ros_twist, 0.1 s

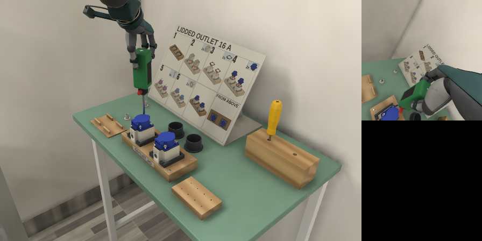R 422 -446 269, 1 2 -100, 59 -81 -1, 36, tips 15 21 124, 23 70 126, 7 73 125. Base. Camera -371 -174 608, 75 -38 -54, -44 -90 1

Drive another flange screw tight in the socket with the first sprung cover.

twist: {linear: {x: 0.000, y: 0.000, z: 0.000}, angular: {x: 0.00, y: 0.00, z: 0.00}}
gripper: {position: 0.021}
thumb: {thumb_x: 0.000, thumb_y: 0.000, thumb_z: 0.000}
index: {index_x: 0.000, index_y: 0.000, index_z: 0.000}
middle: {middle_x: 0.000, middle_y: 0.000, middle_z: 0.000}
cmd_vel: {linear: {x: 0.000, y: 0.000}, angular: {z: 0.00}}
